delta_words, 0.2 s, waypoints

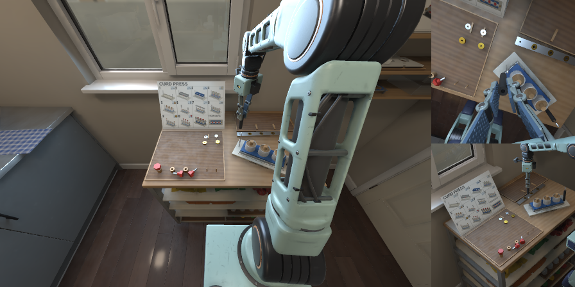R 126 420 543, 0 100 0, 81 0 58, 17. Base. Camera 1561, 0 76 65, 100 0 0

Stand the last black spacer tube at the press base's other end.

R right 10 down 12 away 9 tipaway 0 close 8 B500500500
